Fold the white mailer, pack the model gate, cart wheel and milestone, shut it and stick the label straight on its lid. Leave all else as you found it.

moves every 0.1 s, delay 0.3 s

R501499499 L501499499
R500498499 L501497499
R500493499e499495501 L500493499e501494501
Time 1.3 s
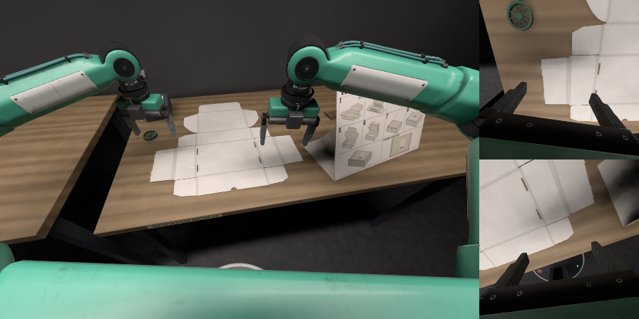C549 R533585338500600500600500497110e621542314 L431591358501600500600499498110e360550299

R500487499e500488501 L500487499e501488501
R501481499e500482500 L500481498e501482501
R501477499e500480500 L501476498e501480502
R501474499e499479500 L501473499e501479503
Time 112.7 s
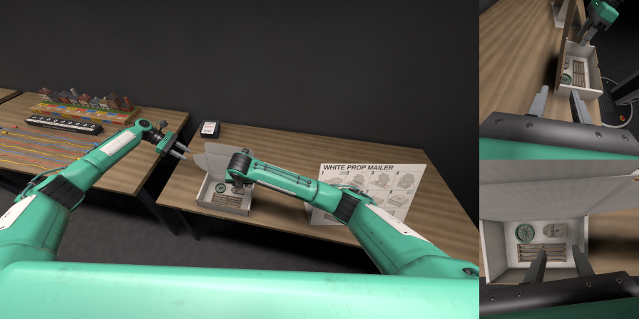C549 R504661352499596526600502499037e591620305 L440648384581557483480499402038e378600302

R536471493504466503500
R534472498503465503500
R527476510503464502500
R519480524504464503500
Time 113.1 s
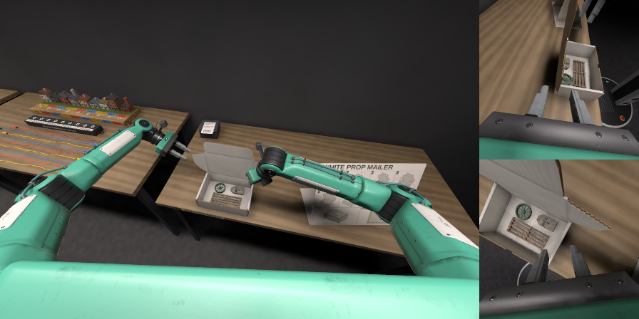C549 R519649348480594527587504549037e616608301 L439647384580557483480499402038e377600302

R510484536504465503500
R504486540504468503500
R500491526503480502500
R500497508501492500500
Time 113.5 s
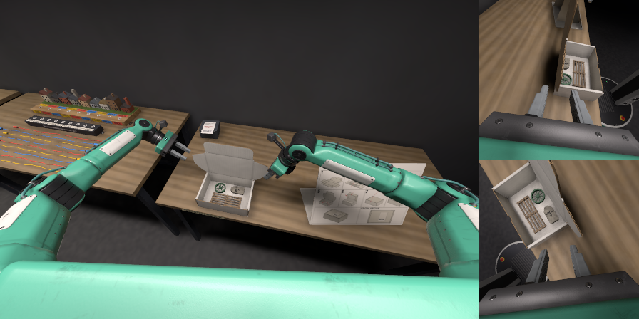C549 R531638355463592515545503589037e629595298 L439647384580557483480499402038e377600303

hold
hold
hold
hold
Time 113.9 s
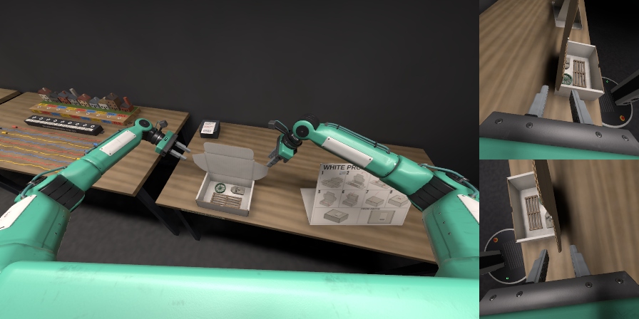C549 R532635363458591508521501598037e627593301 L439648384580557483480499402038e377600302

hold
R501500499
hold
hold
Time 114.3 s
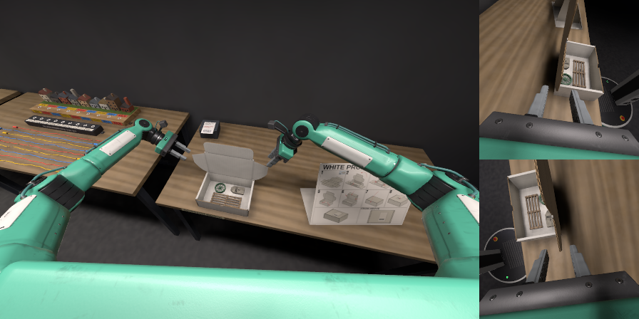C549 R532635364459591508521501598037e627593301 L439647384580557483480499402038e377600302

hold
R493513499501500500500 L513508495500499500500
R486527500 L526517491501498500500
R483534500502500500500 L532521488501498500500e506512497
R485531500502499500462 L529518489501498500462e506510498
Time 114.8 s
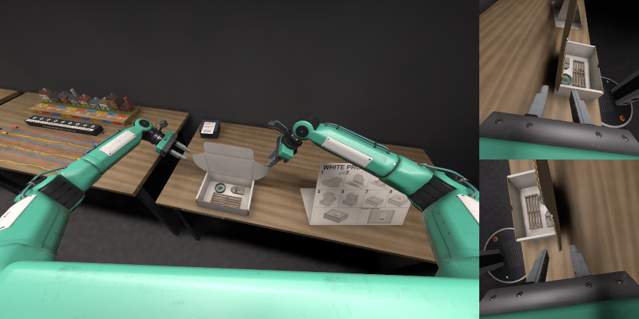C549 R532636364459591508521501598037e627593301 L440648384580557483480499402038e377600302

R490519499 L518511493501498500500e505507499
L507503497
hold
L500499498
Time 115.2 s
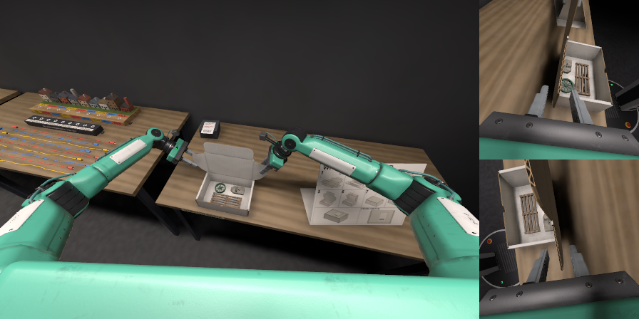C549 R525650364459591509520499598025e622600302 L452656380581557486483500401038e378604300

hold
hold
hold
R500499498500503500500 L500499498500497500500
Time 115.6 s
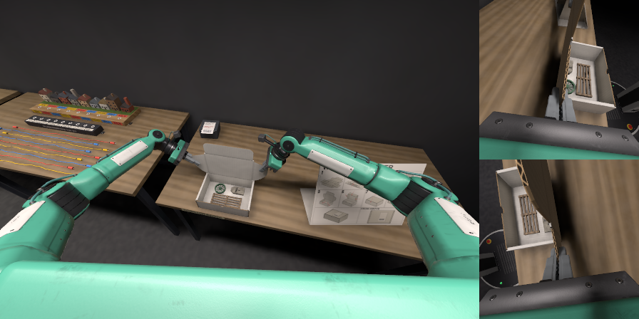C549 R525650364459591509520499598002e621601302 L452657380581557487484501401002e378605300

R498499493501519500500 L501500493501483500500
R496500488502535500500 L501500488501467500500
R493500485502540501500 L502501484501460500500e461495453
R491500487501540501500 L503501485501460500500e467486464
R492500492501532501500 L504500490500469499500e479484481
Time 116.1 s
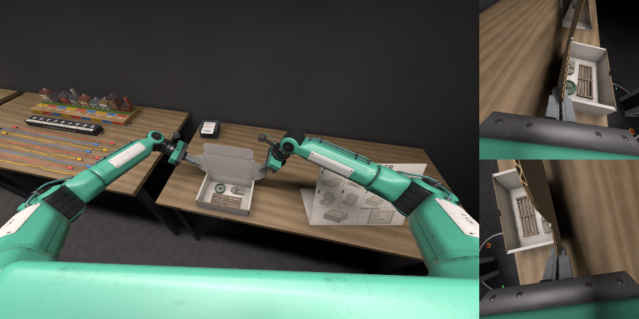C549 R524650363460591515532499595002e621601300 L452657379582557496494501400002e374606294

R494500496501523501500 L504500494500479500500
R496500498500518501500 L504501496500484500500
R496499497501516501500 L505501495500485500500
R496500496501516501500 L506500493500485500500e505521486
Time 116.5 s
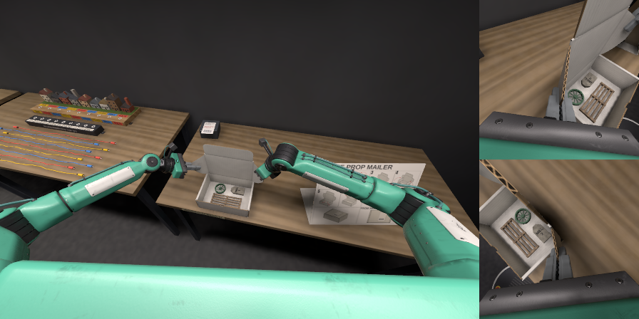C549 R522650359473590536576497564002e619609299 L453657375573556541547502412002e360601280

R495499495501518501500 L506500493500484499500e513541475
R493500496501521501500 L507500494500481499500e522552470
R492500497501523501500 L508500495501477499500e532557468
R492500497502524501500 L508500495501476499500e539556469
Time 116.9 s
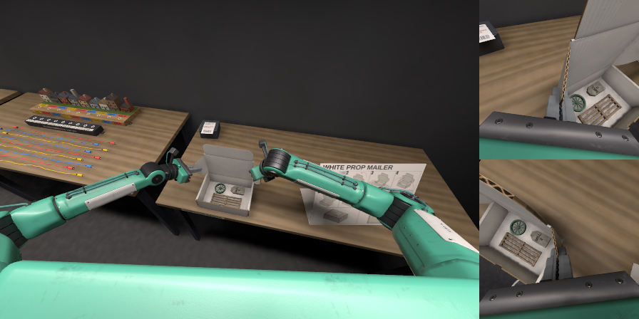C549 R520651357484589543592498540002e613615298 L455657372560555559569502428002e360607272

R490502494507526501500e472516502 L508501493506475496500
R488505489513527501500 L507503490512473494500
R488508485518524500500 L504505487517476492500
R492512481523514499500 L501508485522486492500
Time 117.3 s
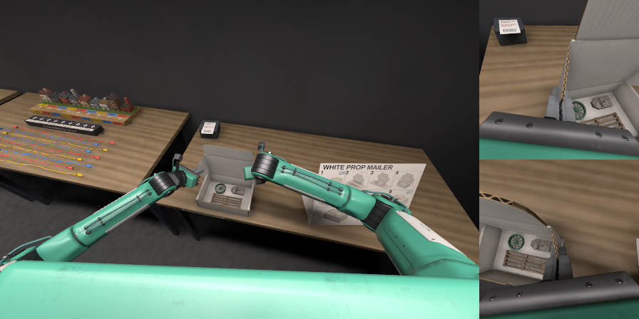C549 R517651356497588547599498510002e604619299 L457657370541554574587502451002e371626261

R495516481526505496500e496514486 L498510487526495493500
R497517483525501495500 L497511488525499495500
R498517485522500495500 L498513489522499495500
R499512490514500496500 L499511491514499497500
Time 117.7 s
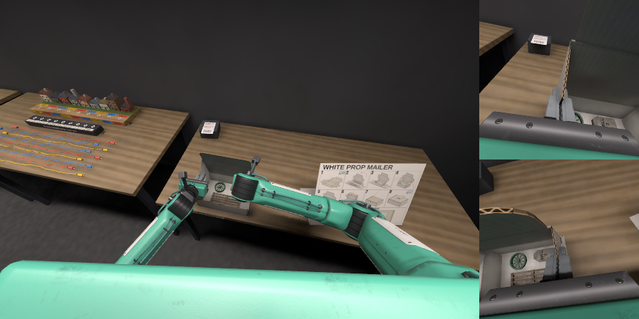C549 R513654351515574566597501476002e594628296 L458660366518530594598499482002e401649234

R501506495506500499500
hold
R499500499
hold
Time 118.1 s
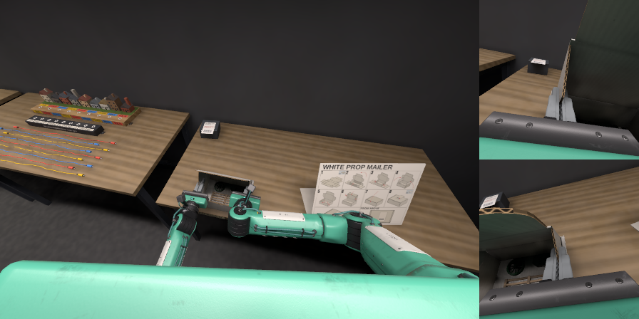C549 R511660346519549585597502477002e592633292 L457665362519498598598498481002e438653216

hold
hold
hold
hold
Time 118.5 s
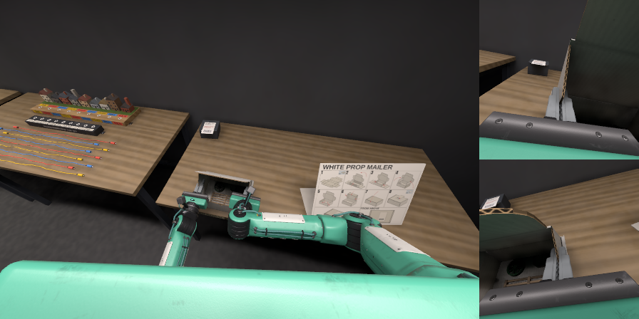C549 R511660346519549585597503477002e593633291 L457665362519498598598498481002e439653215

R500498495500500500524
R499495490500500500540
R497484477500500500540e497501500 L500499499
R496475466498497498539e499500501
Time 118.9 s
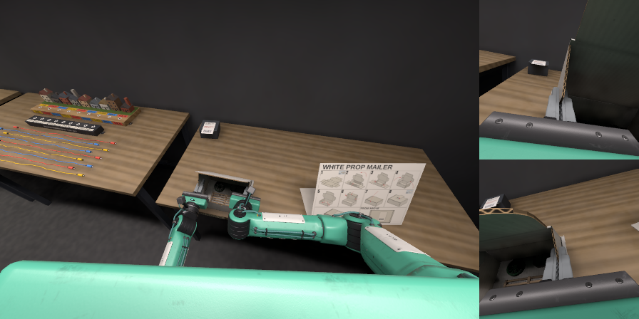C549 R511660346519549585597503477002e593633291 L457665362518498598598498481002e439653215

R501473472491487493500e515489507
R509475484484476489500e532475514
R514475492480470487500e541464518
R515475494479469486500e540459518
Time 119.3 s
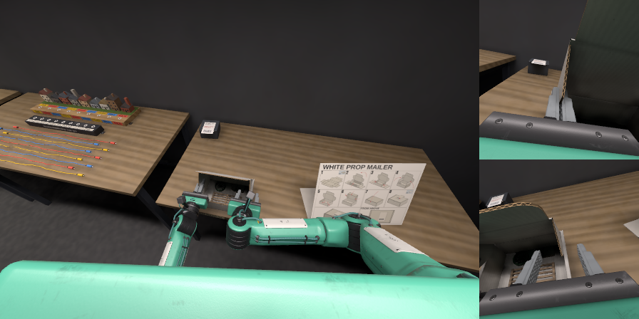C549 R510653335516551585598500481062e593633291 L458665362518499598598498482002e438653215

R512474497478469486500e533455520
R507474502478470486500e524454523
R500475509479469486500e512454526 L499499499
R495476515479469486500
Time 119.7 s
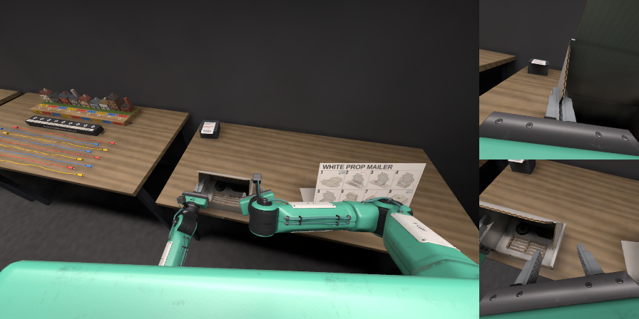C549 R515643332495572569594481527062e607620297 L457665362518499598598498482002e437654215

R491477519479470486500
R489477520478470487500
R487478520478470487500
R485481519480471487500
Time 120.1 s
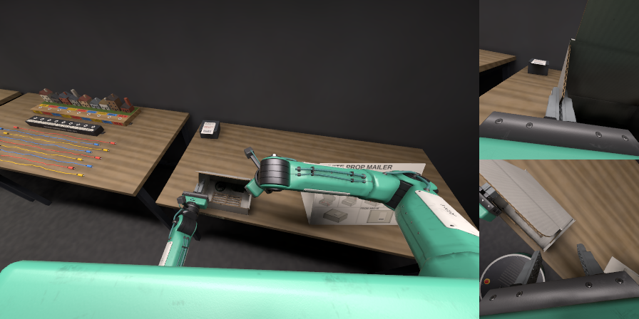C549 R515633336488591539567479571062e613601308 L457665362518499598598499482002e438653215

R475489519486479490500
R465498519492488495500
R457505519497495498500
R457511515
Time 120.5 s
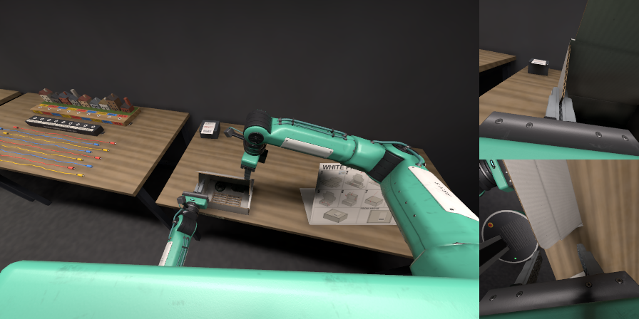C549 R509625346497600505528496596062e602586321 L457665361518499598598499482002e438653215

R471519504501500500500
R488525493
R497526485
R499525482
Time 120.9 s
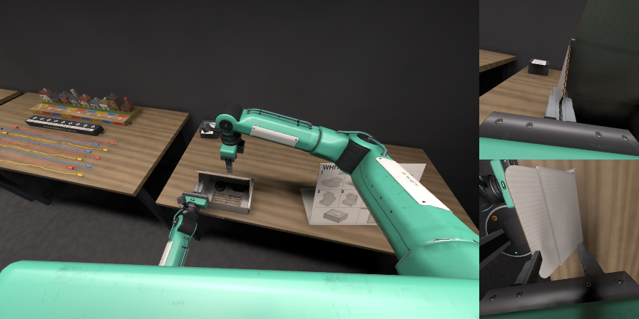C549 R492628353500600500520500598062e582585328 L458665361518499598598499482002e438653215

R499528486499500501500
R499530491497500501500
R500529498495501501500
R501525503496501501494
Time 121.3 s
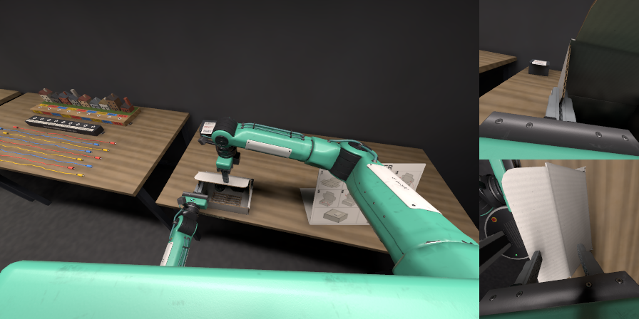C549 R490638348500600500520501598062e579590326 L457665361518498598598499482002e440653215

R502520506502500500500e500505498
R503516507509500498483e501500500
R504512507518501496500
R504511506524501495490
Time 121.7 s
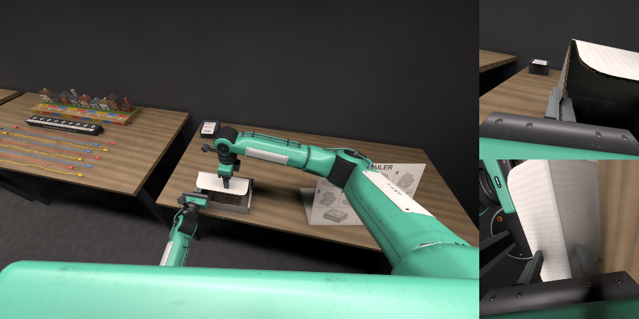C549 R490648348498600493521507598057e579596324 L457666362518499598598499482002e439653215

R504508508527500494490
R503506507527500494490
R503503507526500495485
R503502505523500495490
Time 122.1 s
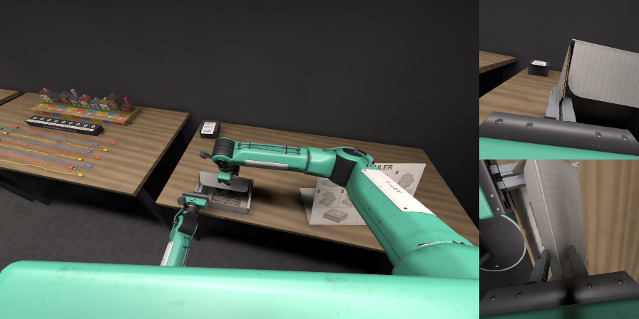C549 R491652352505596526520473594031e579595325 L458665362518498598598499482002e440653215

R502501503514501497491
R501501501505501499493
R501503499
R502503498499500501500
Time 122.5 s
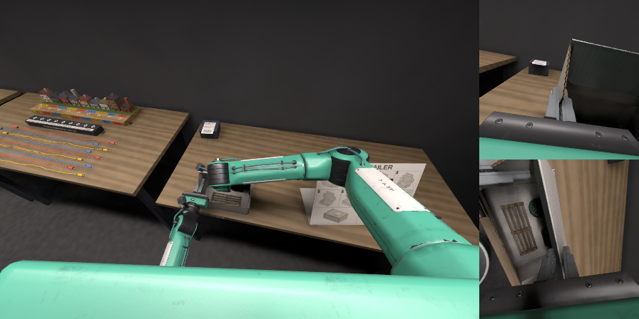C549 R491651354511583554517445582009e577594325 L458665362518499598598499482002e439653215

hold
hold
R501503498
hold
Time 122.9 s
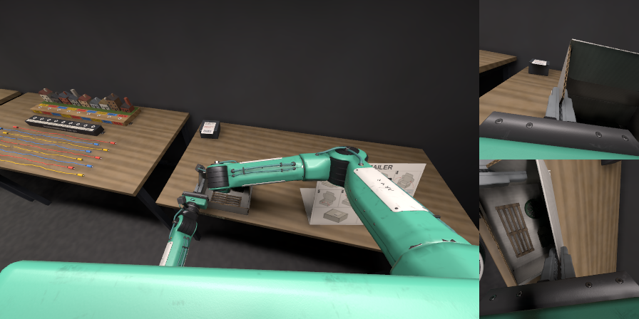C549 R491651355511582556517443580007e576594325 L458665362518499598598499482002e439653215

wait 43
L500498494500500499516
L498498487
L496498472
R501502498 L493501459
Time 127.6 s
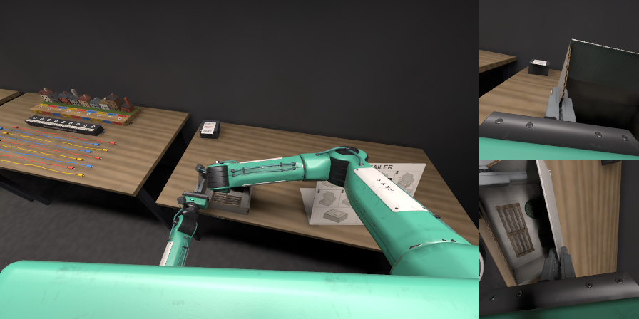C549 R491651355511582556517443581007e576594325 L457665361518499598598499482002e439653215

R500507492500500500504 L491501456
R498512486501500500508 L487499462
R497516482e495509497 L477493477
R497518481500501501509 L465487492
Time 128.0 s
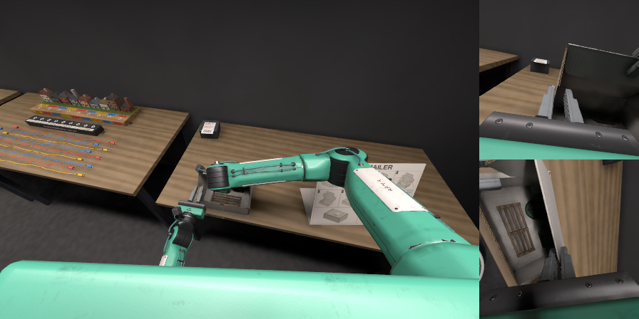C549 R491653354512582555517443581012e576595325 L455665346518499598598498482018e440649200

R497519482 L460483500
R497519483500500500510 L460483502
R497519484 L460481503
R498518486500500501507 L464481503
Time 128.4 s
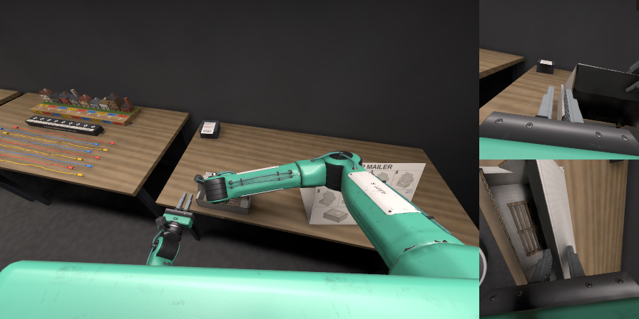C549 R490658348512582556517443580026e574598324 L444661341518499598598498482018e432646195

R499516488 L478487502
R499514490499500501516
R499513490493500502500
R499513489487500503507
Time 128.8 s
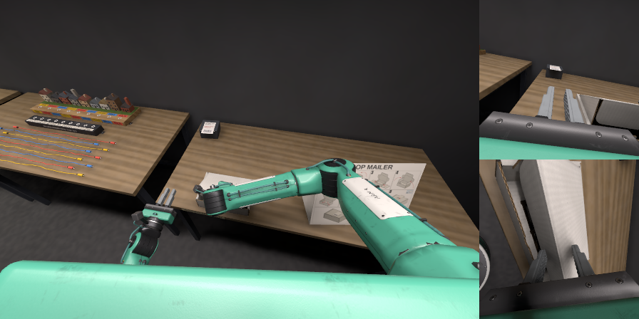C549 R489666342512582557517442580044e573603322 L428654342518499598598498482018e414643195

R499513489483500504500 L501499499
R499513490482500504500e508503497
R500512492481500504500
R500509495482500504500
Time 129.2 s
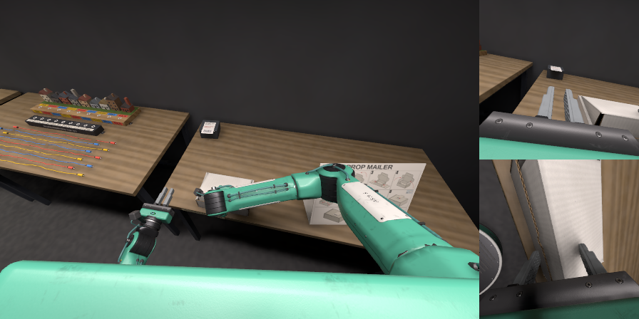C549 R488672338509588546518453586068e573607320 L427654342518499598598498482018e412643195

R501508497487500503500
R501506499493500502500
R501501499497500501500
R502492499499500500462
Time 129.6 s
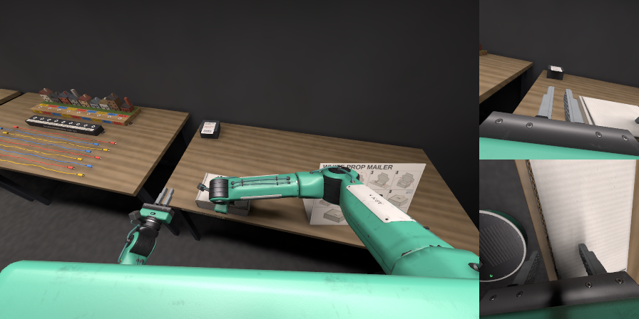C549 R487676335504598522520478595068e576608318 L427654342518499598598498482018e412643195

R506477498
R513465495
R525467490
R537477485e536488498
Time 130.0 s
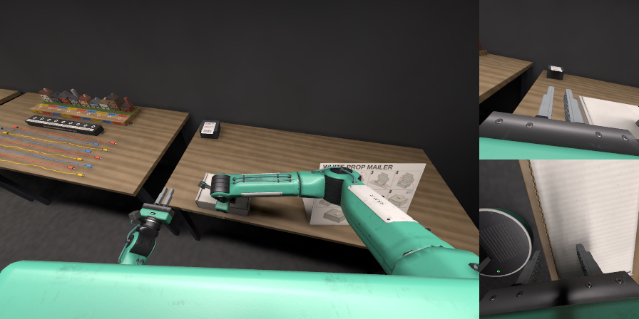C549 R488675335503598517520483596049e577608318 L427654342518499598598498482018e412643195

R542483483e541489494
R543484483e542489491
R542485483e542490489
R539486484e539490488
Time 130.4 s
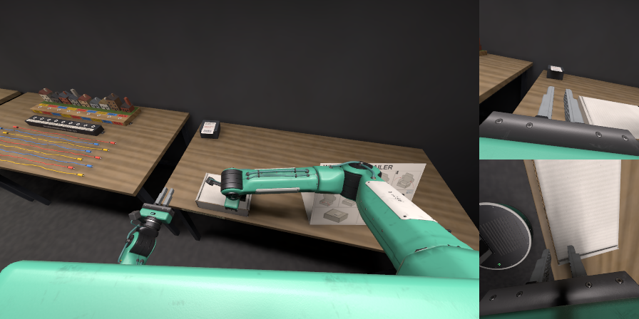C549 R500663331503598518520482596030e588603319 L427654342518499598598498482018e412643195

R525491489e524493492
hold
hold
hold
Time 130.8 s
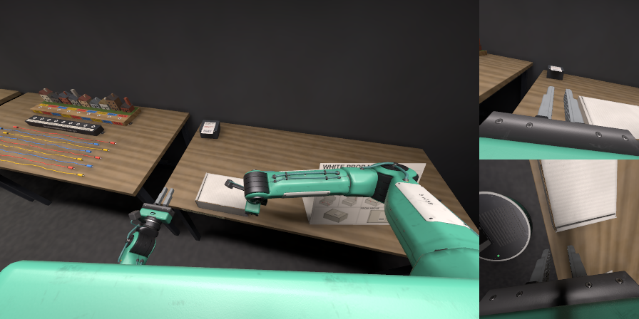C549 R517657324503598518520482596030e607598314 L427654342518499598598498482018e412643196

hold
hold
R501499499
R501499499 L500500498
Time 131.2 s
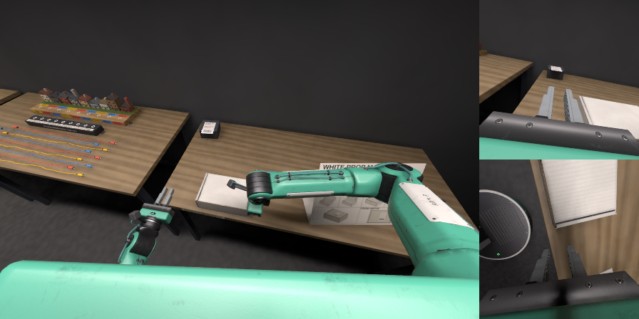C549 R517657324503598517520482596030e607598314 L427654342518499598598498482018e412643195

hold
hold
hold
B504501496
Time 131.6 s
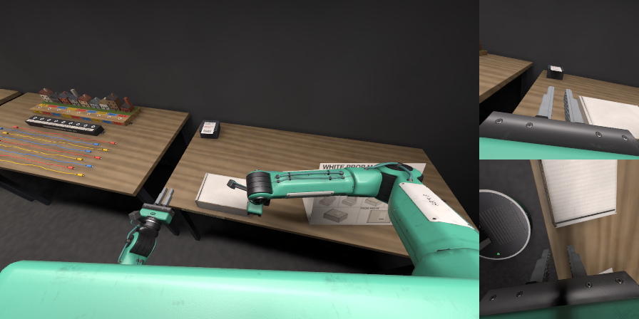C549 R517657324503598517520482596030e607598314 L427654342518499598598498482018e412643195

B516505484
B531509469
B542513458
B546513455
B543512458
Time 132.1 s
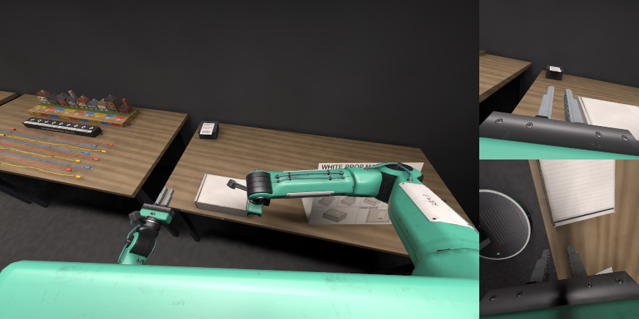C549 R517656325503598518520482596030e607598316 L427654343518498598598498482018e412643197

B530509470
B514505485
hold
hold
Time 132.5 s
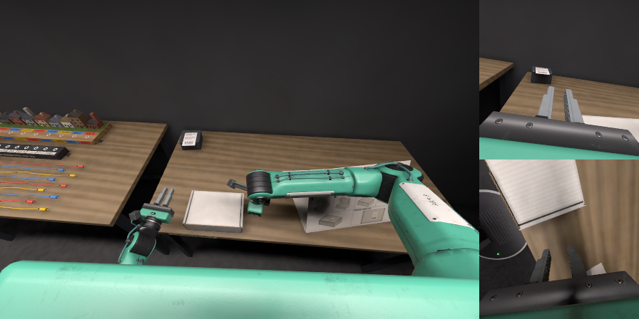C550 R517657323504598517520483596030e608598312 L427655342518499598598498482018e413643194

hold
R500501503
L500501504
hold
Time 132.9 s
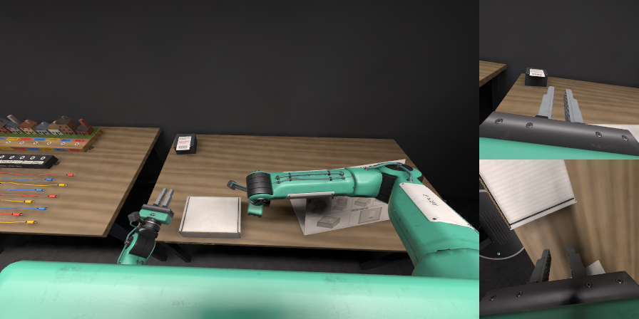C549 R517656323503598518520482596030e607598314 L427654341518498598598498482018e412642195

hold
hold
hold
L498503521498501514510
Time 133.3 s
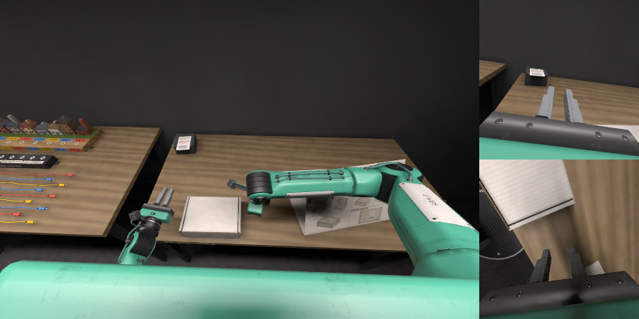C549 R517657323504598517520482596030e607598313 L427654342518499598598498482018e412643195

L496506542495502529500
L494506551494503535500
L493507550494503535500
L494506548494503535500
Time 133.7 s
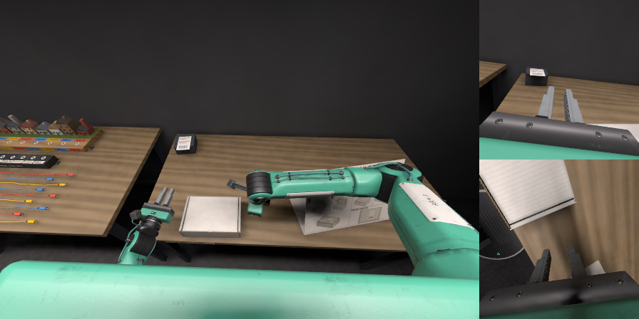C549 R517657324503598518520482596030e607598314 L426655345518501598598506482026e408643199

L494506548494503536500
L493506548494502536500
L493507548494502535500
L494507548493503535500
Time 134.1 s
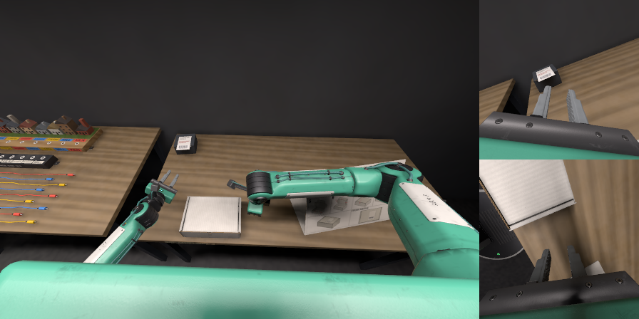C549 R517657323504598517520482596030e608598313 L425658367517519597582552476028e377634230

L494506549493503535500
L495505549494503535500
L496504545494503532500
L498501528496502521500
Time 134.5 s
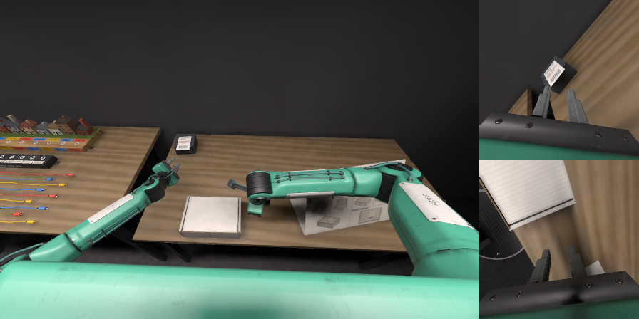C549 R517657323504598517520482596030e607598313 L420661389506534594544584468028e367621261

L501499509
hold
hold
hold
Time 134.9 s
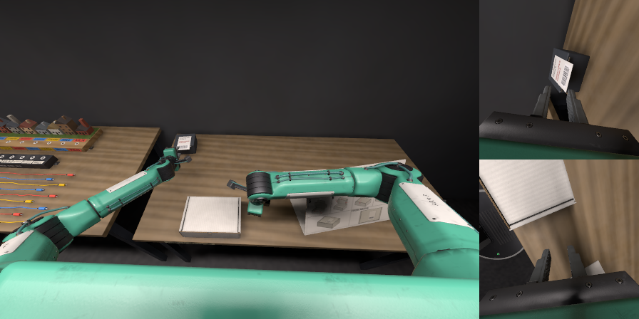C549 R517657323504598517520482596030e607598313 L418663407493541591504591460028e372616281

hold
hold
L502499500
hold
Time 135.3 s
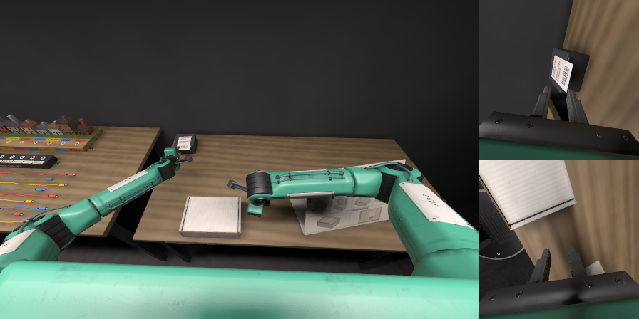C549 R517657323504598518520482596030e607598313 L418663407493541591503591459028e372616282

L501499499
hold
hold
L499506503509499501500
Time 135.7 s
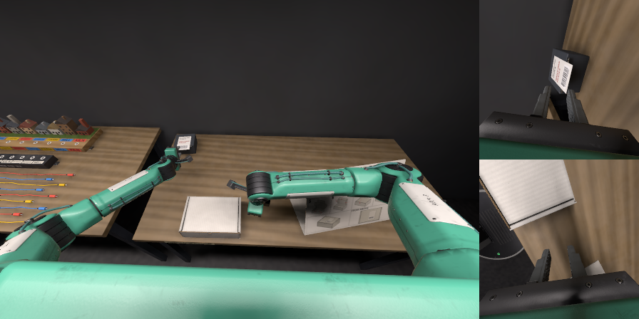C549 R517657323504598517520482596030e607598313 L418663407493541591503591459028e373616282

L498513507518499502500e525532489
L499519506521500502500e532537488
L498518506521500502500e532529496
L499520505520499502500e531519507
L501514509516500501500e526508517
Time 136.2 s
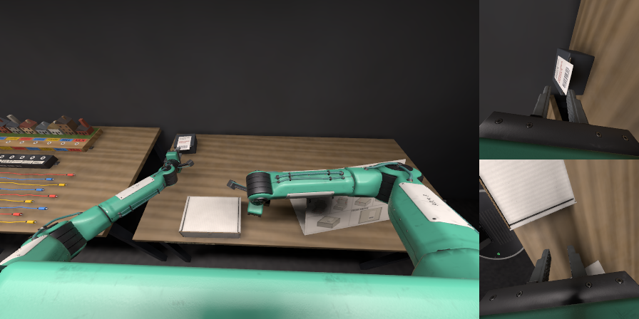C549 R517657323504598517520482596030e607598313 L417667410491525596502597475028e377623279

L501506517
L499500523
L499499524
L499499518500500500500
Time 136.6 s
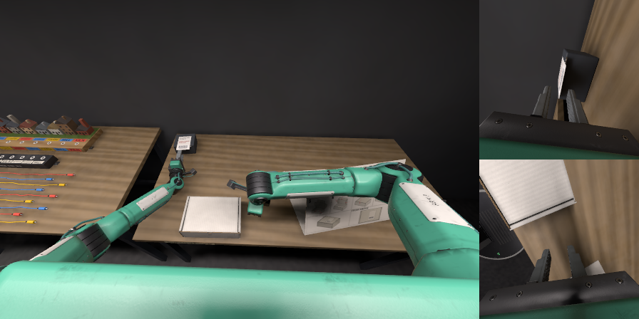C549 R517657323504598517520482596030e607598313 L417675413491501600500600499028e389631281

L500499508
L500499501500500500472
hold
hold
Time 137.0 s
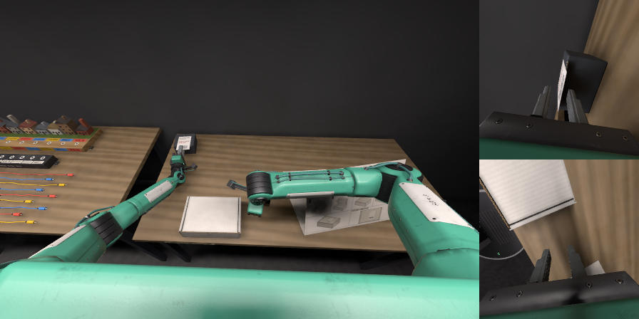C549 R517657323504598517520482596030e607598313 L416675423491500600500600500028e396629290

hold
hold
hold
L501498493
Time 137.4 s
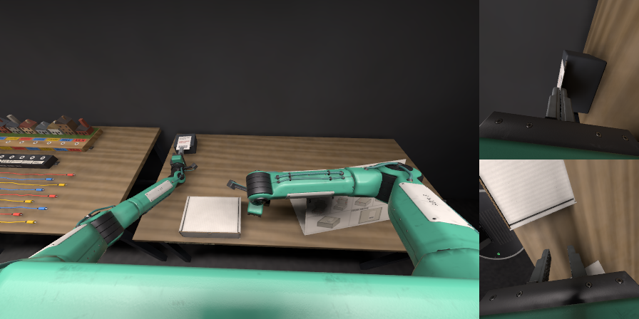C549 R517657323504598517520482596030e607598313 L416675423491500600500600500000e396629290

L502497483
L503493469
L503486458
L504479454
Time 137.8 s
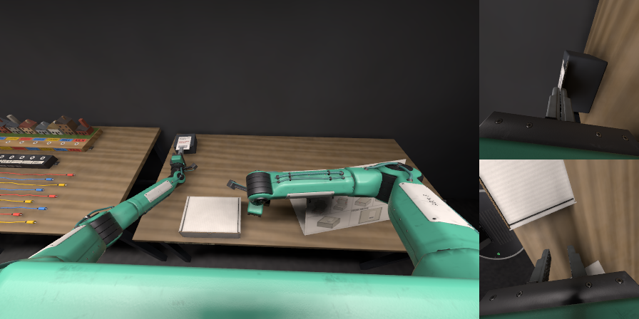C549 R517657323503598517520482596030e607598313 L416675421491500600500600500000e395629289

L504471457
L504463463
L504458469e472485480
L503465479
